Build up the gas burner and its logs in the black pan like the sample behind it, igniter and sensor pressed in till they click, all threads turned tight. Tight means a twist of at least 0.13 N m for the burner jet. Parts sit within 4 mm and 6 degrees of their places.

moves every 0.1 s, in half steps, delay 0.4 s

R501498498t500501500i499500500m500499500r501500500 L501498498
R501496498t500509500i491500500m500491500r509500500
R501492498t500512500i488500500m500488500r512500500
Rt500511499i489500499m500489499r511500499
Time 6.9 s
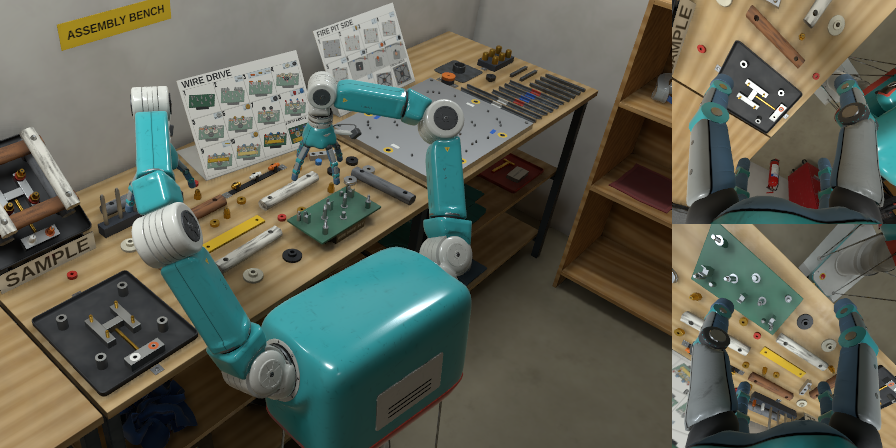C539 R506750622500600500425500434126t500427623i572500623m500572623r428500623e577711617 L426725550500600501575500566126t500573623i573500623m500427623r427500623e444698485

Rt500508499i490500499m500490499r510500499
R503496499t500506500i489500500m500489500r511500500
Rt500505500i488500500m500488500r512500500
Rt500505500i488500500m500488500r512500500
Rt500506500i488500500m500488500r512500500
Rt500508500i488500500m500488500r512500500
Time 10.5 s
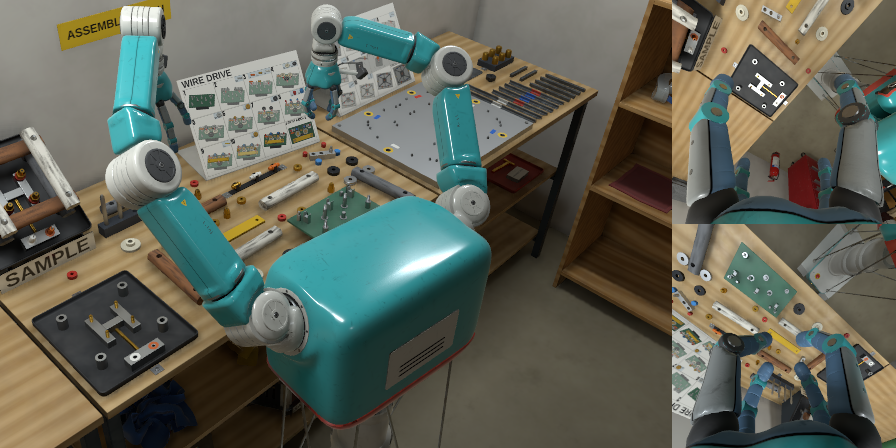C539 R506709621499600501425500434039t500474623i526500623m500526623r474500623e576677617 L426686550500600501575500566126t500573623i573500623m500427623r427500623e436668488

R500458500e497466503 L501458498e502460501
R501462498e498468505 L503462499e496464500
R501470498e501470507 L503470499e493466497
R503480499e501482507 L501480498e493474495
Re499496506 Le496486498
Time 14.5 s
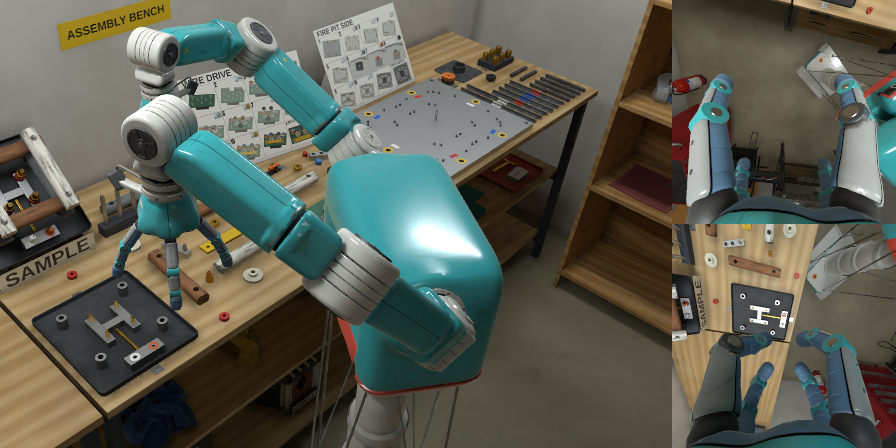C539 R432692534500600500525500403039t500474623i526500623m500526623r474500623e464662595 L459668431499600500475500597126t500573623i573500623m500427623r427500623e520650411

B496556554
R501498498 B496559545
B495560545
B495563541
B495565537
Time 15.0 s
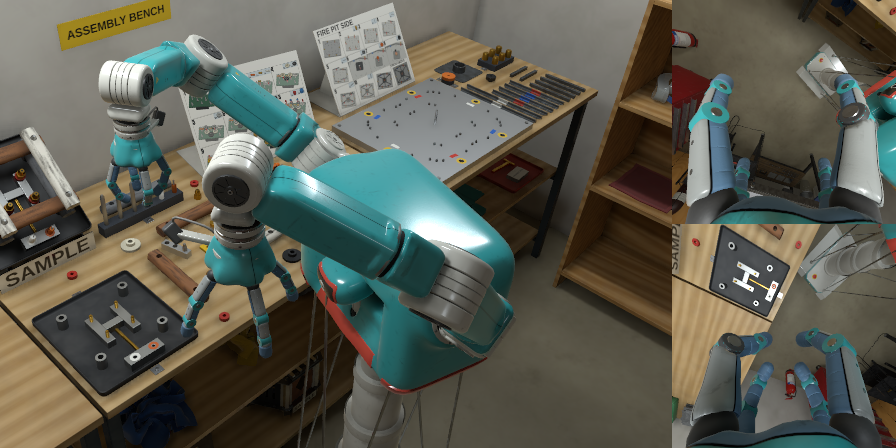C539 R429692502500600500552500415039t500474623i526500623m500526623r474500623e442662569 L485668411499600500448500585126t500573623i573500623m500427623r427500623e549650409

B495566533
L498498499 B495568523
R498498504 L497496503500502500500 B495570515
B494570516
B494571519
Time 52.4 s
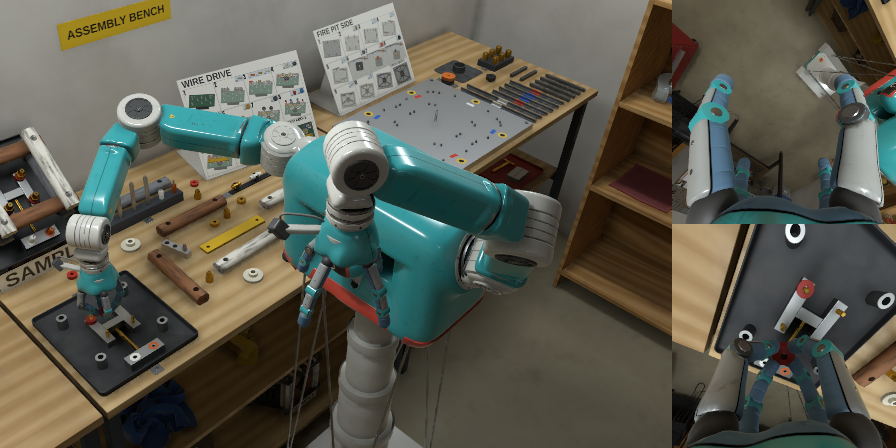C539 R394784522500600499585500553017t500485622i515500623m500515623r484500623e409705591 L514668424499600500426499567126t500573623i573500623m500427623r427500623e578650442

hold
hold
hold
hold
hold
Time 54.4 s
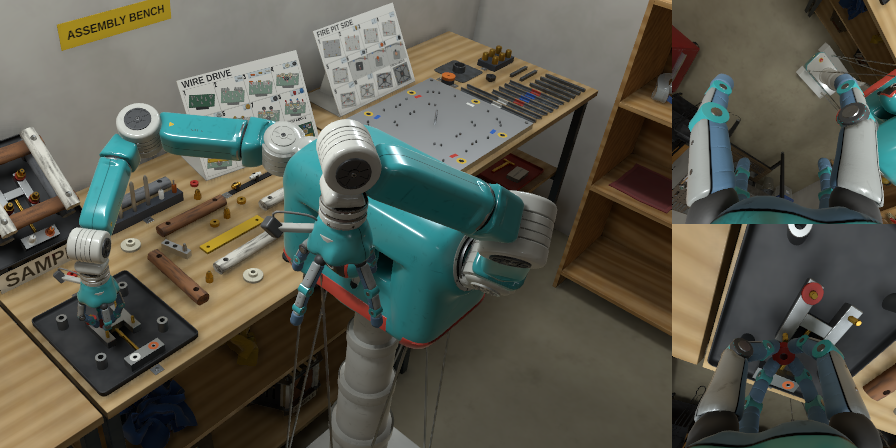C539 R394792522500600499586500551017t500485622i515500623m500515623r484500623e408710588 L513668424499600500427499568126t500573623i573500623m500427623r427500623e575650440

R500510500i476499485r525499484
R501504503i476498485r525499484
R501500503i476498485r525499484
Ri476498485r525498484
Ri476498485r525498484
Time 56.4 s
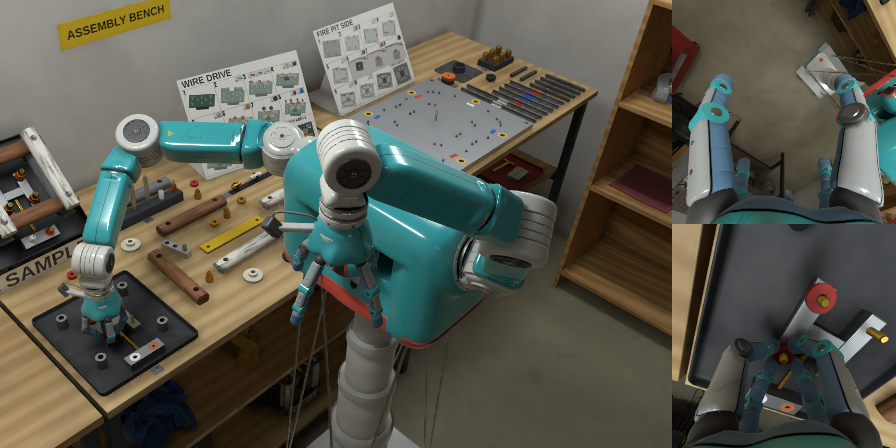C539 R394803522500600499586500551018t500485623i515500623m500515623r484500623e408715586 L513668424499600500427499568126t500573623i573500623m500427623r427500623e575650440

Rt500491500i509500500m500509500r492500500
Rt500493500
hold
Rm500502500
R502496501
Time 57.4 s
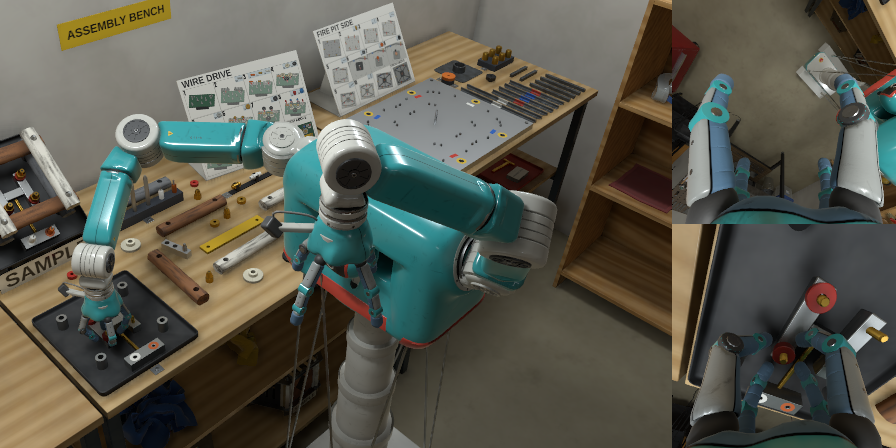C539 R394802522500600499586500551039t500474623i526500623m500526623r474500623e408715586 L513668424499600500427499568126t500573623i573500623m500427623r427500623e575650440

R439472593505454504500
R436482601505450502500
R436486601505448502500
R436488601507448503500e514484543
R438490597508450501500
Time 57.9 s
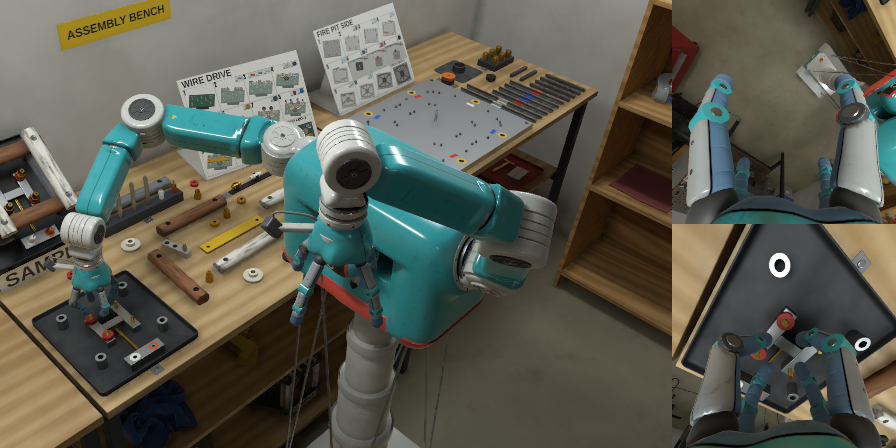C539 R385790535498600501572501570039t500474623i526500623m500526623r474500623e409708596 L513668424499600500427499568126t500573623i573500623m500427623r427500623e575650440

R442490588506454501500
R450492579506458501500
R464492556504468502500
R477494538502480501500
R489496519502490501500
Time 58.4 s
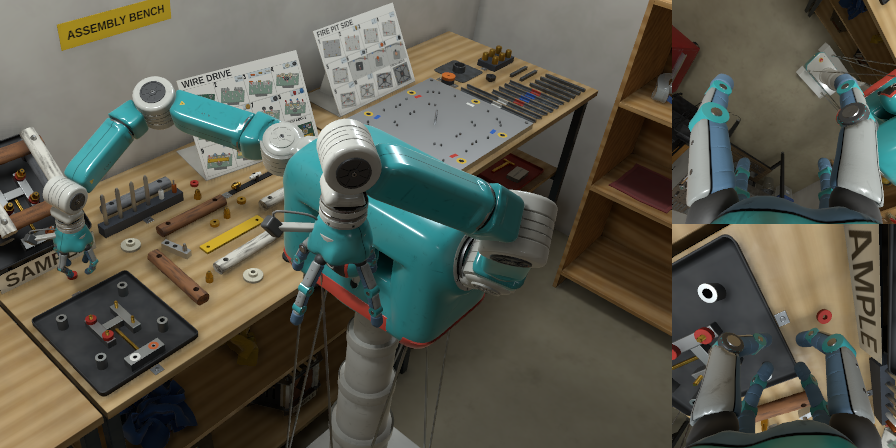C539 R368787563495600505532497595039t500474623i526500623m500526623r474500623e413704609 L513668424499600500427499568126t500573623i573500623m500427623r427500623e575650440

hold
hold
hold
hold
R498514504t500504500i496500500m500495500r504500500
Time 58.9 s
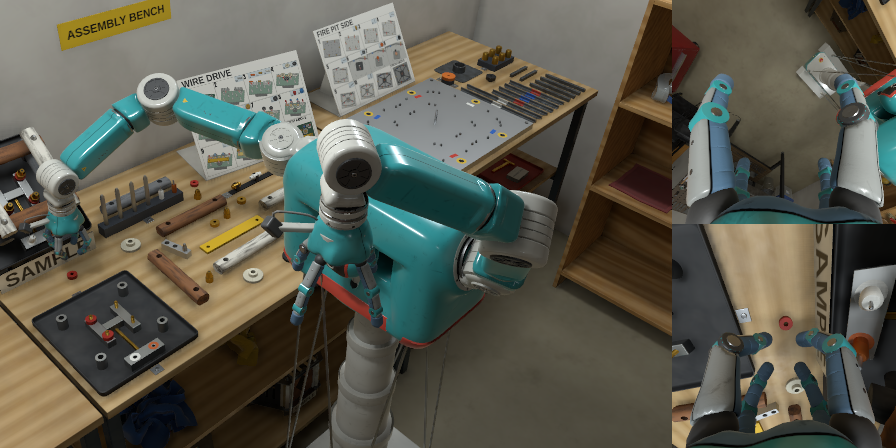C539 R360787574492599507511494599039t500474623i526500623m500526623r474500623e415704614 L513668424499600500427499568126t500573623i573500623m500427623r427500623e575650440

R493530506t500511500i489500500m500489500r511500500
R492550509t500505499i493500498m500492498r507500498
R492560509t500502500i497500500m500497500r503500500
R495558507t500501500i498500499m500498499r502500499
R498548504t500508497i489500496m500489495r511500496
R499532502t500502500i498500500m500497500r502500500
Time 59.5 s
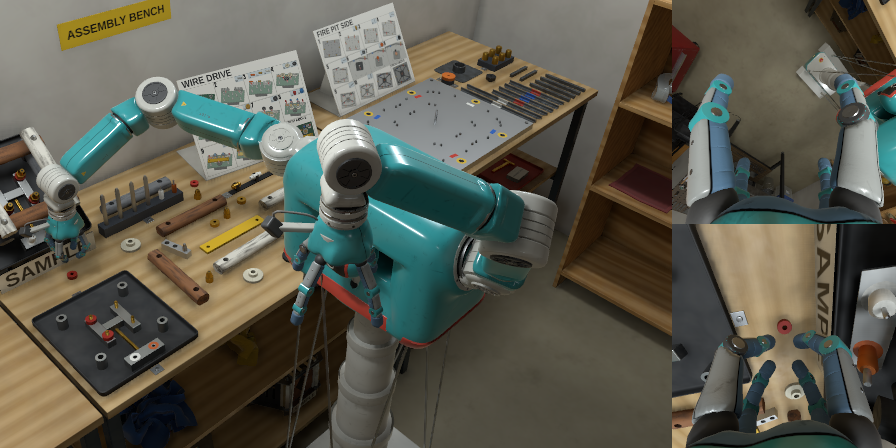C539 R359791575492599507511494599027t500480623i521500623m500520624r479500623e414706613 L513668424499600500427499568126t500573623i573500623m500427623r427500623e575650440

R502520501t500502499i497500499m500496499r503500499
R502514501t500507497i490500495m500490495r510500495
R502512501t500499500i501500500m500500501r499500500
Rt500504498i493500497m500493497r507500497
Rt500497503i505500504m500507504r494500504
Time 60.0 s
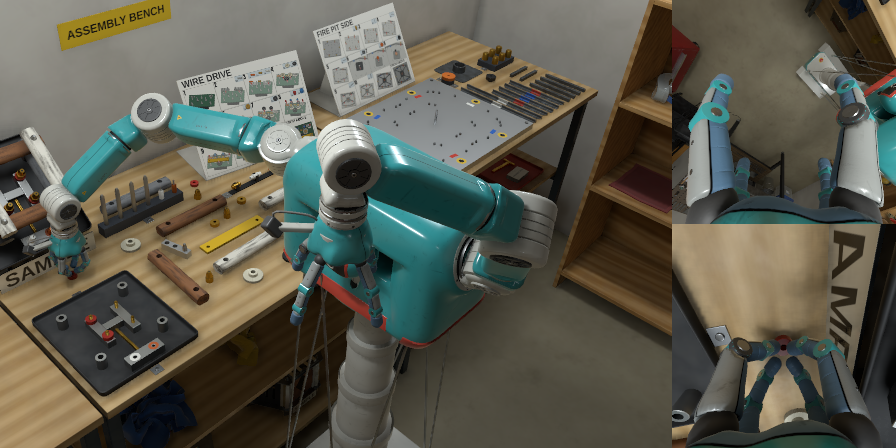C539 R358805576493599507511494599015t500485622i514500621m500513621r486500621e412714609 L513668424499600500427499568126t500573623i573500623m500427623r427500623e575650440

Rt500501500i497500499m500497499r502500500
Rt500508497i489500494m500489494r510500495
R502502501t500512494i483500490m500484490r515500491
R506500496t500508496i488500494m500488493r511500494
R513498490t500503498i494500497m500492496r506500497
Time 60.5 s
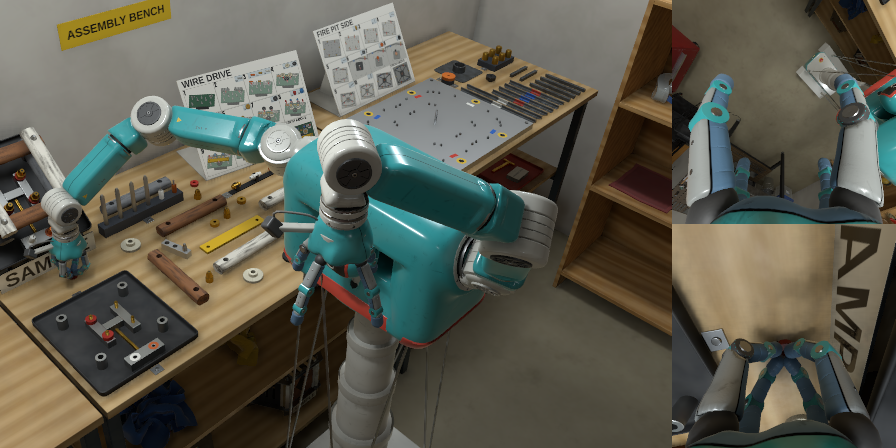C539 R358807576492599507511494599008t500488621i511500621m500509620r491500620e412716608 L513668424499600500427499568126t500573623i573500623m500427623r427500623e575650440

R516500488t500501500i498500499m500496498r502500499
R515500487t500498501i500500501m500498500r500500501
R516500488t500494503i508500504m500508504r492500504
R516500489t500494503r492500504
R510502493m500509503r492500504
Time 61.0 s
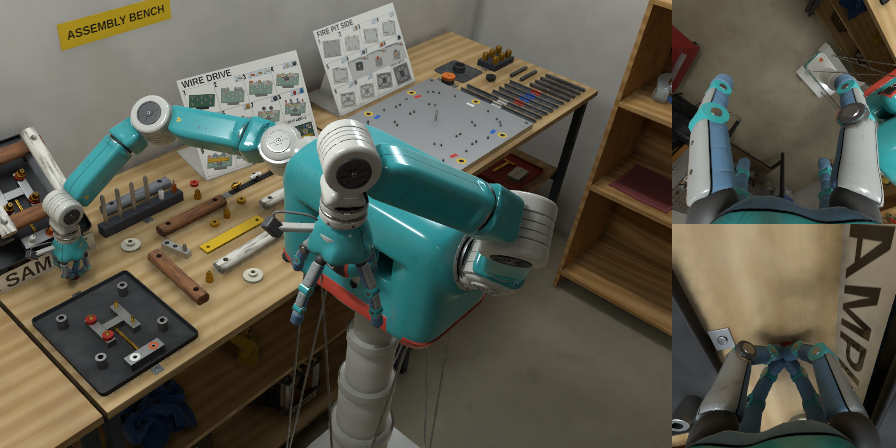C539 R359807574492599507511494599002t500492620i506500619m500507619r494500619e412715608 L513668424499600500427499568126t500573623i573500623m500427623r427500623e575650440

Ri505500502m500508503r492500504
Rm500508503r497500501
Ri505500502m500508504
Rm500508504
R501496503t500493500i513500502m500516503r493500500
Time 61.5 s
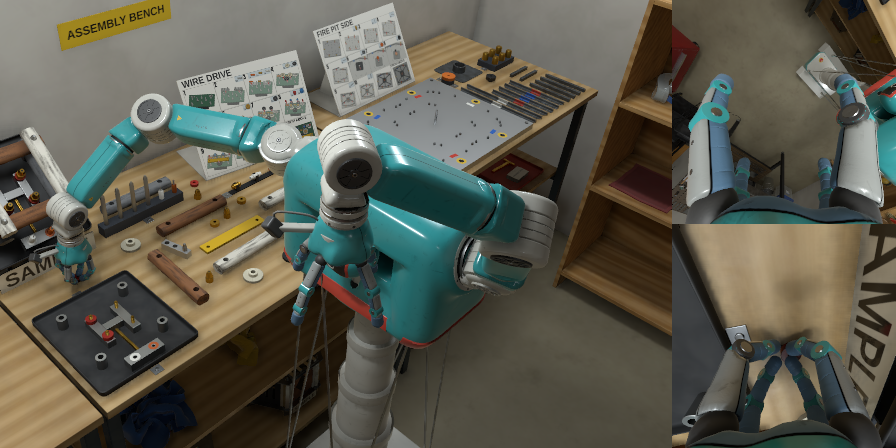C539 R362807571492599507512494599012t500485623i512500622m500511621r486500623e412714608 L513668424499600500427499568126t500573623i573500623m500427623r427500623e575650440

R500482504t500489500i515500501m500522502r489500500
R498466504i509500500m500522501
R499458502m500506499e504472506
R499466502i500500499m500496499e503478503
R499482502t500499500m500493499
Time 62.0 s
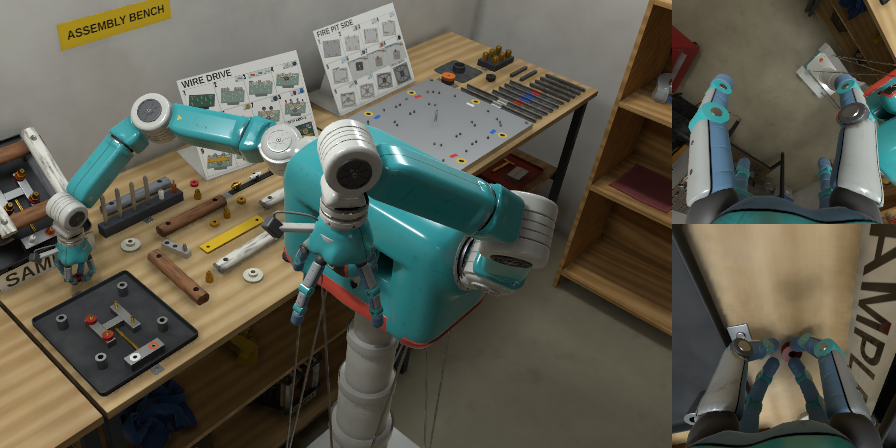C539 R362806572492599507511494599026t500481623i521500624m500521624r482500623e412714608 L513668424499600500427499568126t500573623i573500623m500427623r427500623e575650440

hold
hold
hold
R500510509495500496500t500508500i493500500m500493500r508500500
R499524517492500492500t500511500i489500500m500488500r511500500
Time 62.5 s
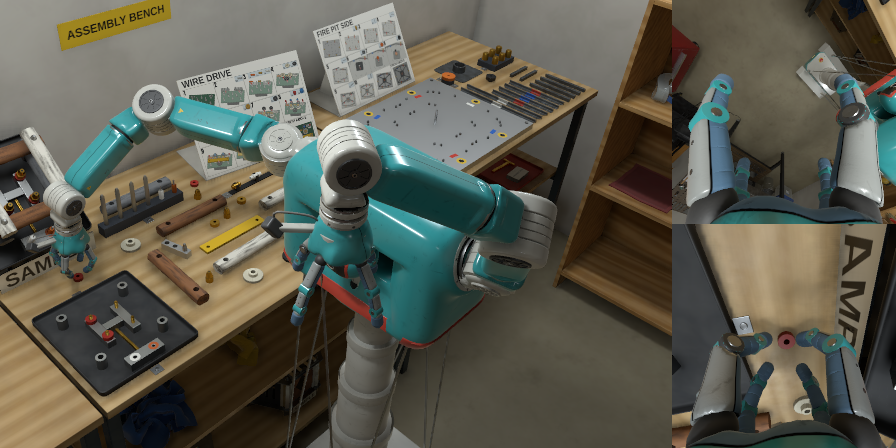C539 R362799572492599507511494599041t500474623i526500623m500529623r474500623e413709610 L513668424499600500427499568126t500573623i573500623m500427623r427500623e575650440

R500528515t500504499i497500499m500496499r503500499
R500522504t500508496i488500495m500488495r512500495
R500518500500500500500t500502500i497500500m500497500r503500500
R502516501t500507498i491500497m500491497r510500497
Rt500511495i485500492m500485492r515500492
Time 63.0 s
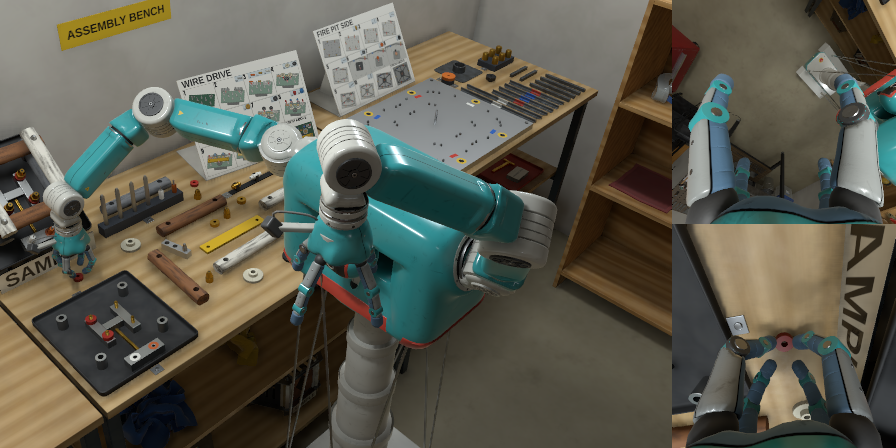C539 R362803574496600504511497599026t500481623i520500623m500521623r480500624e413711610 L513668424499600500427499568126t500573623i573500623m500427623r427500623e575650440

R501500503t500499500i500500501m500501500r500500501
Rt500501499i493500497m500494497r506500497
Rt500502499i491500496m500492497r508500497
Rt500504498i490500495m500491496r509500496
R510500502t500504498i489500494m500490495r510500495
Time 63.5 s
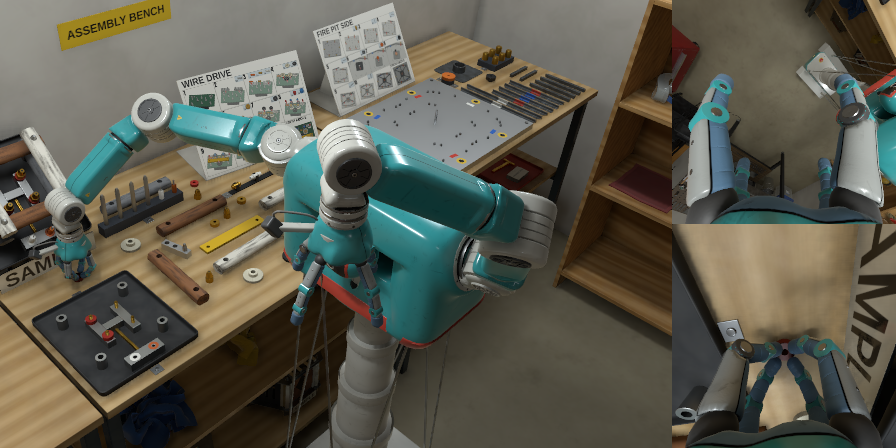C539 R362807574496600503511497599013t500488621i515500622m500514621r487500621e412714609 L513668424499600500427499568126t500573623i573500623m500427623r427500623e575650440

R519500502t500505497i488500493m500489494r511500494
R523500503t500506497i486500492m500487493r512500493
R521500503t500507497i485500492m500486493r514500493
R514500502t500508496i484500491m500485492r515500492
Ri483500490m500484491r516500491
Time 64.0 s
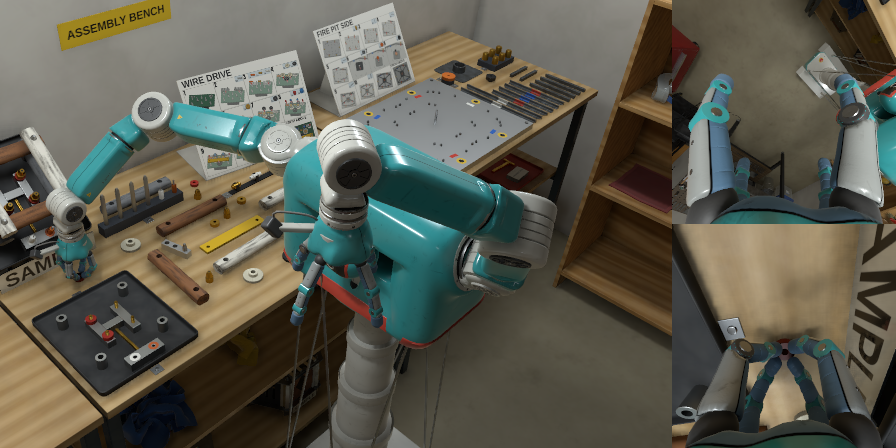C539 R363807574496600503511497599013t500488620i515500622m500514621r487500621e413714610 L513668424499600500427499568126t500573623i573500623m500427623r427500623e575650440

Rt500509495i481500489m500483490r517500490
Rt500510494i480500488m500482489r518500489
R502498501
R499484502t500505497i487500492m500488493r511500493
R499468502t500494500i500500498m500502499r497500499
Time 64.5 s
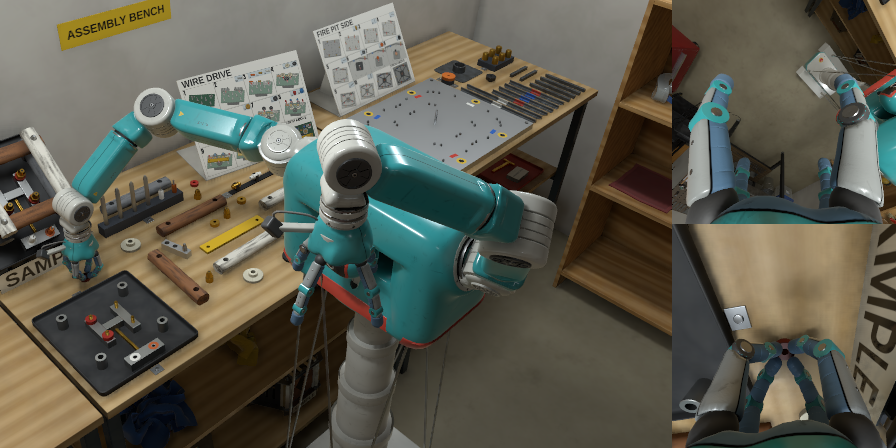C539 R366807574496600503511497599012t500488621i515500622m500514622r487500621e413712612 L513668424499600500427499568126t500573623i573500623m500427623r427500623e575650440

R498458499t500486502i510500501m500511501r487500501
R497460501t500485503i513500502m500516504r485500502
R499476502m500512503
Rr495500501
R500496500t500499500
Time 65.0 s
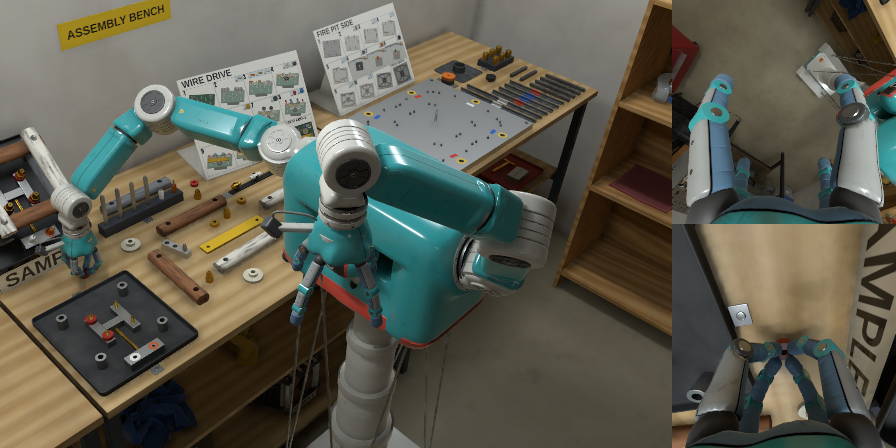C539 R366803574496600503511497599013t500486620i514500621m500512620r486500620e414711613 L513668424499600500427499568126t500573623i573500623m500427623r427500623e575650440

Ri501500500
hold
hold
R504508500497488497500
R507518499494476493500
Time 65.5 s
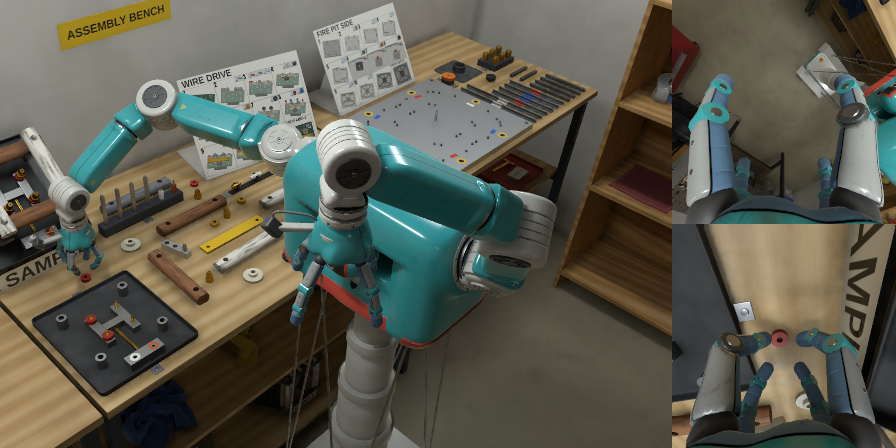C539 R365799574496600503511497599040t500473623i527500623m500526623r473500623e414708614 L513668424499600500427499568126t500573623i573500623m500427623r427500623e575650440

R506530501494482493500
R504538502497490497500
R504534502
R502522501
R502512501
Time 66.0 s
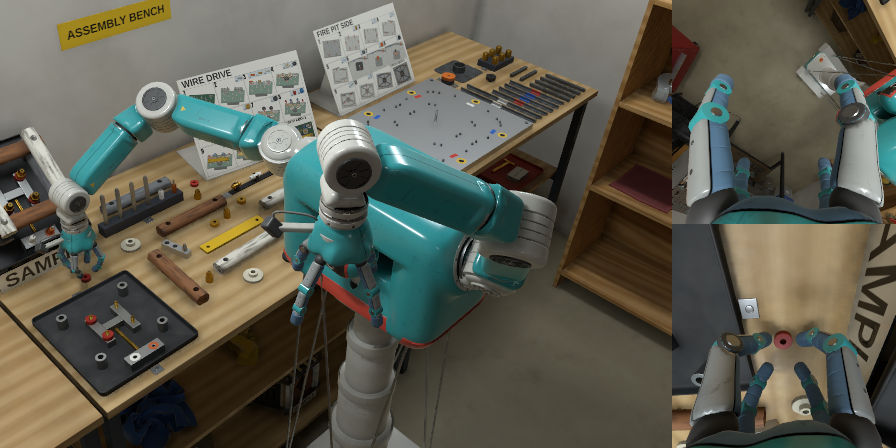C539 R366802574499600501501499600040t500473623i527500623m500526623r473500623e414710614 L513668424499600500427499568126t500573623i573500623m500427623r427500623e575650440

hold
hold
hold
Rt500504500i496500500m500495500r504500500
hold
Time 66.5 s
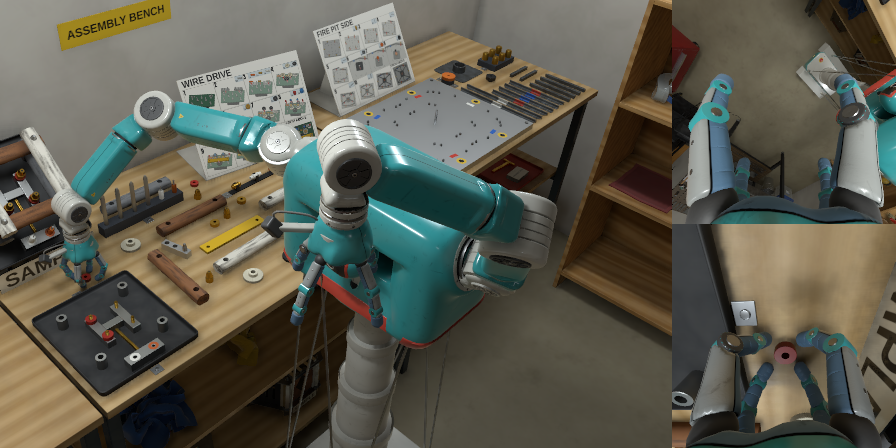C539 R367809574500600500498500600039t500473623i527500623m500526623r473500623e413714612 L513668424499600500427499568126t500573623i573500623m500427623r427500623e575650440

Rt500504500i496500500r504500500
Rt500504500i496500500m500495500r504500500
Rt500504500i496500500m500495500r504500500
Rt500504500i496500500m500495500r504500500
Rt500504500i496500500m500495500r504500500
Rt500504500i496500500m500495500r504500500
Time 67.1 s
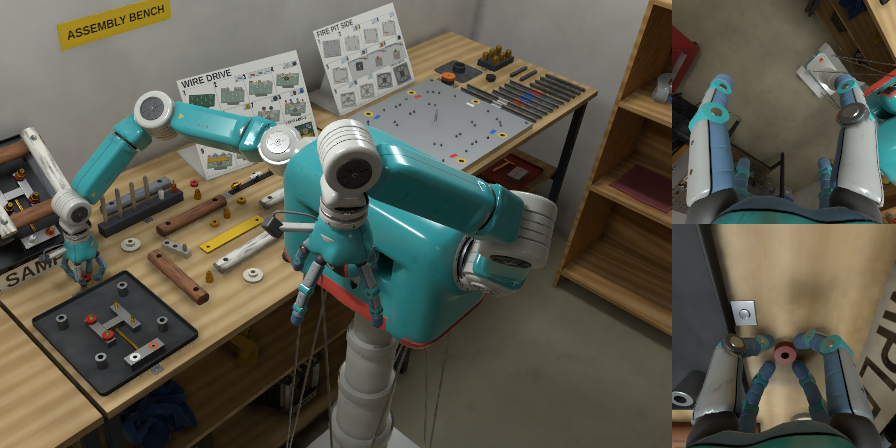C539 R367809574500600500498500600032t500477623i523500623m500522623r477500623e413714612 L513668424499600500427499568126t500573623i573500623m500427623r427500623e575650440

Rt500504500i495500500m500495500r504500500
Rt500499500i499500500m500499500r505500500
Rt500499500r505500500
Rt500507497i490500496m500489495r509500496
Rt500515493i480500490m500480489r518500490
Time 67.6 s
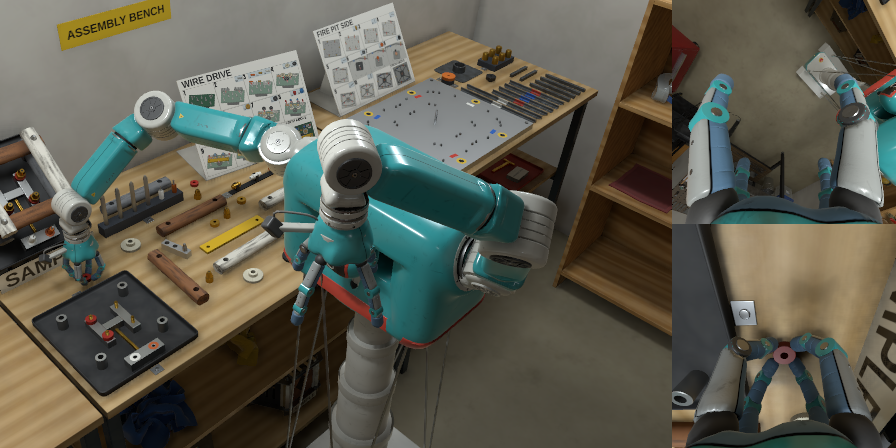C539 R367809574500600500498500600021t500482623i518500623m500517624r483500623e413714612 L513668424499600500427499568126t500573623i573500623m500427623r427500623e575650440

Rt500519489i473500483m500473483r524500483
R502488501t500518490i474500484r524500484
R502468501r523500485
R500440500m500475484
R503418497
R519414482500508500500
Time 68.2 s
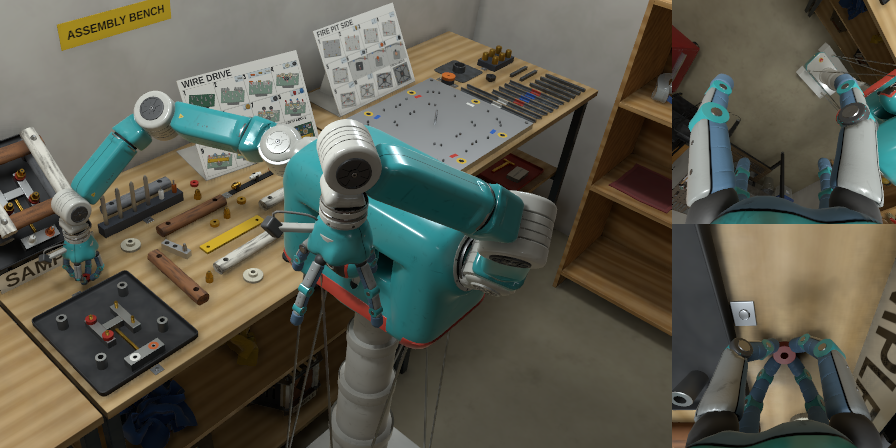C539 R367809574500600500498500600018t500484623i517500623m500515623r486500623e413714612 L513668424499600500427499568126t500573623i573500623m500427623r427500623e575650440

R544424454500520500500
R566444429498530499500
R580472417498534499500e496484485
R581496415500534500500e487498470
R575512419500534500500e484506462
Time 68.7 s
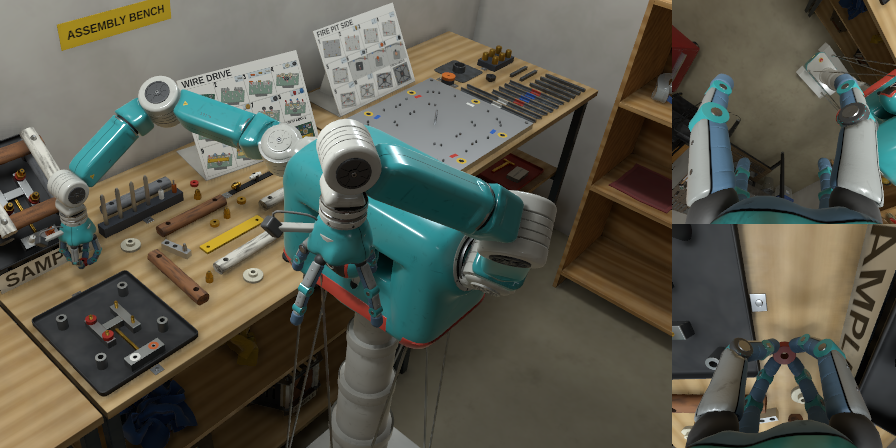C539 R368793572500600500500500600017t500484623i517500623m500515623r486500622e416706616 L513668424499600500427500568126t500573623i573500623m500427623r427500623e575650440

R560522439498526499500
R535528465498516499500
R517524486
R508510497
hold
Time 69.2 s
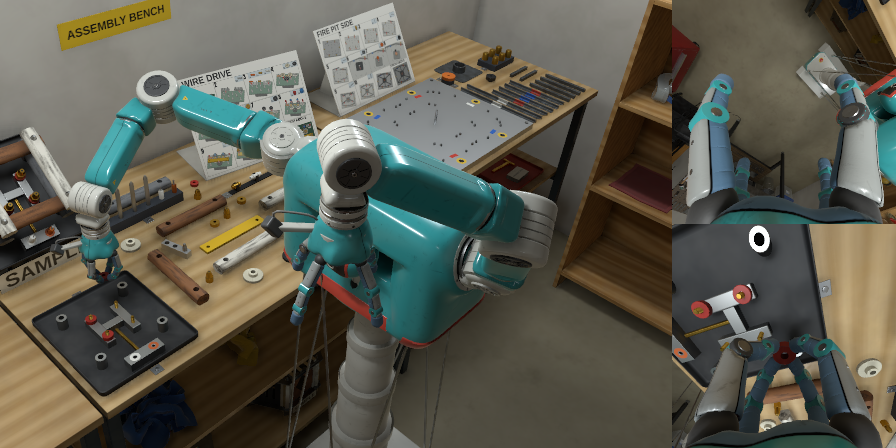C539 R389787551500600500530500595017t500484623i517500623m500515623r486500622e414703611 L513668424499600500427499568126t500573623i573500623m500427623r427500623e575650440

hold
hold
R499510502
R499522502i474501484r522501486
R502524501
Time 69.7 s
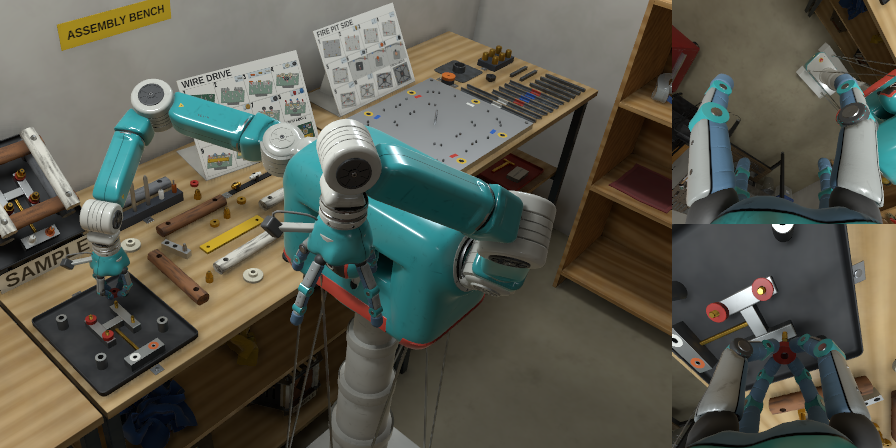C539 R394792546500600499537501593017t500484623i517500623m500515623r486500622e413705608 L513668424499600500427499568126t500573623i573500623m500427623r427500623e575651440

R502518501500502500500
R502514501
R501512503
hold
hold
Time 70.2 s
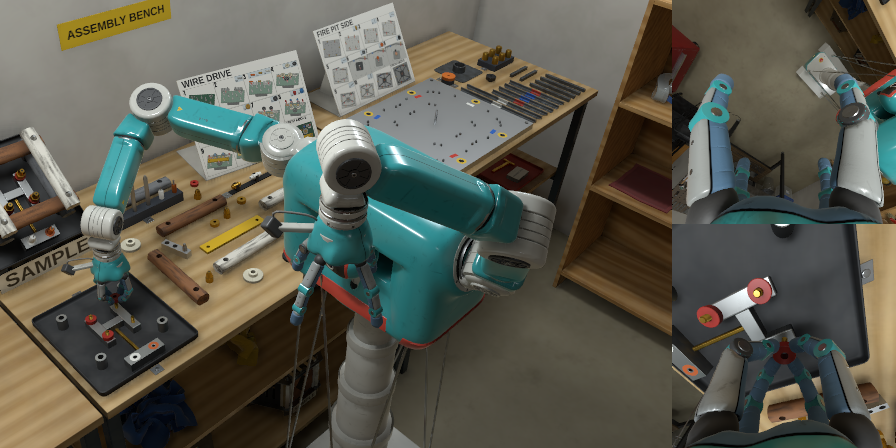C539 R393797545500600499537501593017t500484623i516500623m500515623r486500622e412707607 L513668424499600500427499568126t500573623i573500623m500427623r427500623e575651440

hold
R502508501
R502518501
R502516501
R500510500
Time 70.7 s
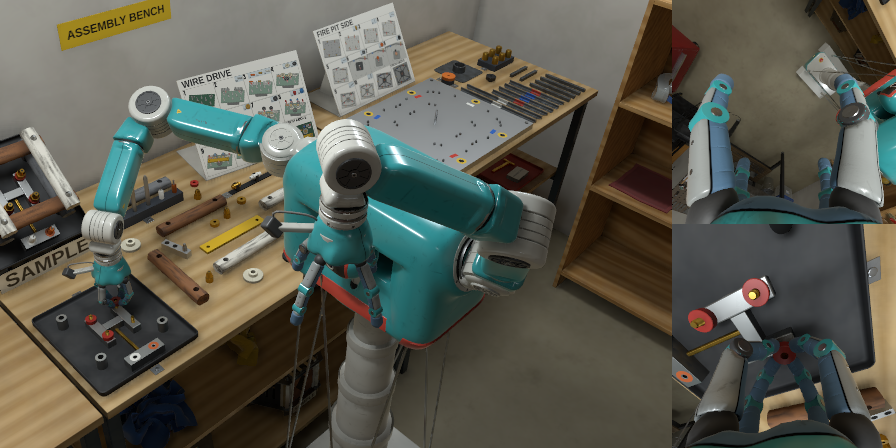C539 R393799546500600499537501593017t500484623i516500623m500515623r486500622e412708606 L513668424499600500427499568126t500573623i573500623m500427623r427500623e575651440

Ri474501484r522501486
R502500501i475501484r522501486
Ri475501484r522501486
Ri475501484r522501486
Rt500513493i480501489m499480488r517501490
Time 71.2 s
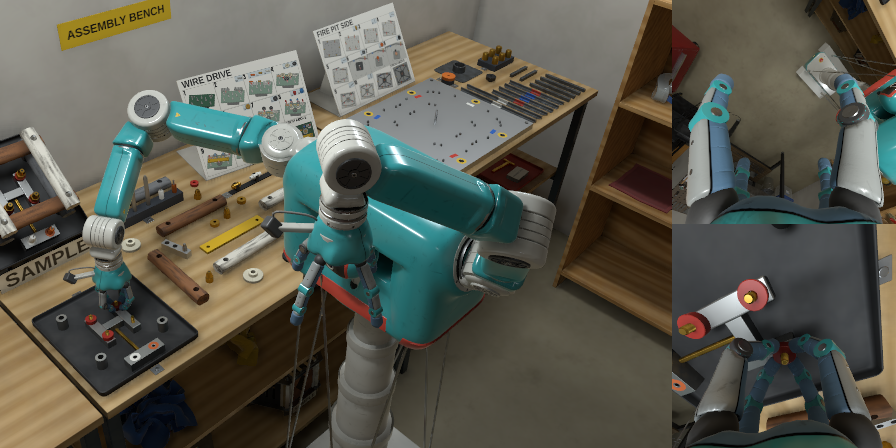C539 R393803545500600499537501593017t500484623i516500623m500515623r486500622e411710605 L513668424499600500427499568126t500573623i573500623m500427623r427500623e575651440

Rt500505498i493500497m500493497r506500497
Rt500499500i501500500m500501500r499500500
Rt500498500i502500500m500502500r498500500
Rt500497500i503500500m500503500r497500500
Rt500496500i504500500m500504500r496500500
Rt500492500i509500500m500509500r490500500
Ri511500501r488500501
Ri511500501r488500501
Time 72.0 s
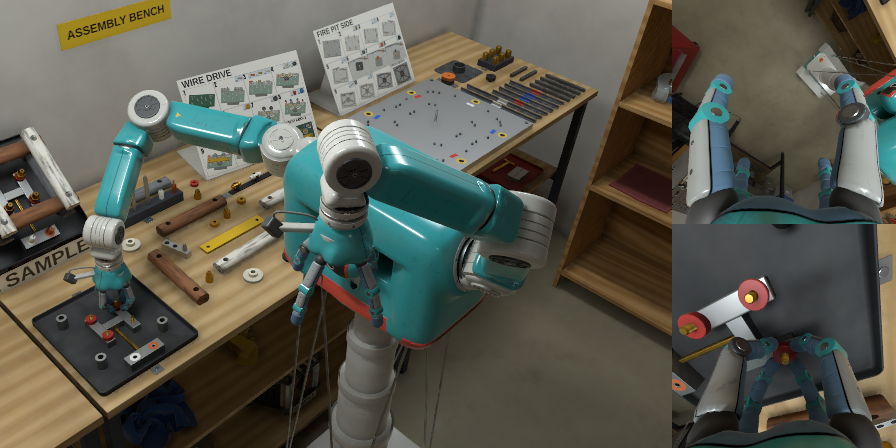C539 R393803545500600499537501593022t500482623i518500623m500517623r484500623e411710605 L513668424499600500427499568126t500573623i573500623m500427623r427500623e575651440

Ri503500501r490500501
R501496503i499500500r491500501
R501478503r493500502
R500456504i498500500
R497436521500504500500r503500500
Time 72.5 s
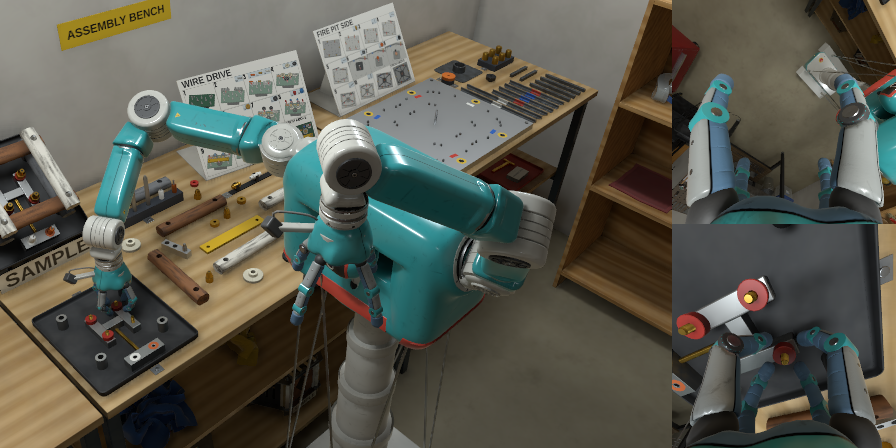C539 R393803545500600499537501593039t500474623i529500623m500526623r474500622e411711605 L513668424499600500427499568126t500573623i573500623m500427623r427500623e575651440

R494424543500510500500r506500500
R489428574500520500500
R483436599500526500500r504500500
R481444612500528500500
R483450613503528499500
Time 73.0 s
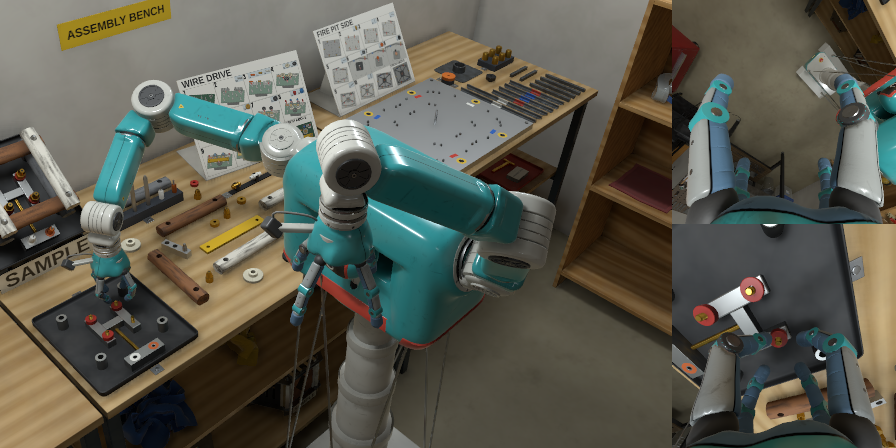C539 R393793549500600499540501592039t500474623i527500623m500526623r468500623e413706609 L513668424499600500427499568126t500573623i573500623m500427623r427500623e575651440

R483456604503526499500
R483460593500524500500
R489470570500518500500
R495480546500510500500
R497490523500506500500
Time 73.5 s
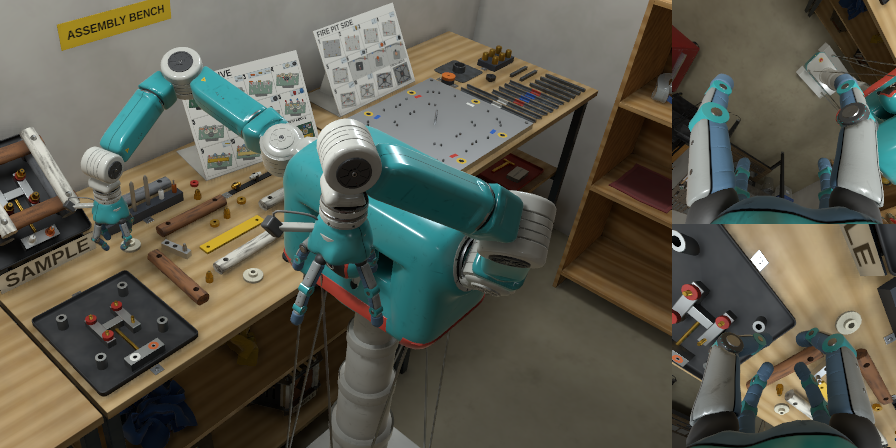C539 R388777576500600500561500579040t500474623i527500623m500526623r473500623e426695629 L513668424499600500427499568126t500573623i573500623m500427623r427500623e575651440

R499496508
hold
hold
hold
B493500500
